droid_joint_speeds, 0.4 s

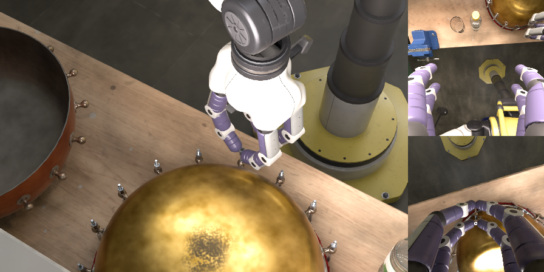R joints 119 9 -106 87 119 -82 -8, 654 30 121, 0 0 -100, 19 98 0, 0, tips 30 -12 234, 29 11 234, -29 15 235, -29 -17 235. L joints 153 47 -114 104 -45 104 -36, 491 353 400, 0 0 -100, 0 -100 0, 202, tips 29 117 235, 29 -117 235, -29 -117 235, -29 117 235. Torso joints 533. Camera 1131 300 1101, -38 -31 -87, -58 81 -3

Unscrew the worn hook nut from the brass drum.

[-0.12, 0.10, 0.16, 0.05, -0.15, -0.12, -1.29, 1.00, 0.000, 0.000, 0.000, 0.000, 0.003, 0.002, 0.000, 0.003, 0.001, 0.000, -0.003, 0.000, 0.00, 0.00, 0.00, 0.01, 0.00, 0.00, 0.00, 0.00, 0.000, 0.000, 0.000, 0.000, 0.000, 0.000, 0.000, 0.000, 0.000, 0.000, 0.000, 0.000, 0.003]
